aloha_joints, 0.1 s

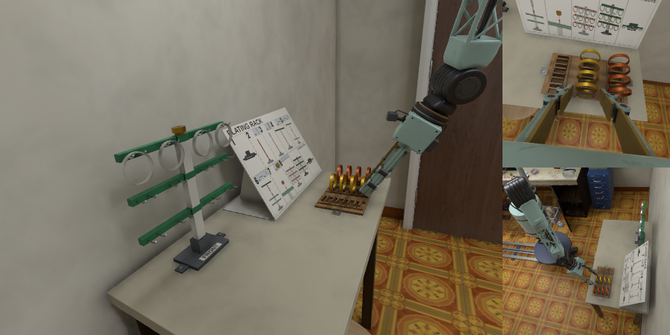R joints 45 58 107 -71 -23 30, 737 -524 49, 53 0 -85, 0 -100 0, 70. Torso joints 157. Camera 622 302 404, 53 -78 -33, -84 -53 -10
[0.781, 1.004, 1.859, -1.243, -0.404, 0.517, 0.40, 0.157]

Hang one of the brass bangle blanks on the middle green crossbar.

[0.781, 1.003, 1.859, -1.244, -0.403, 0.518, 0.17, 0.157]
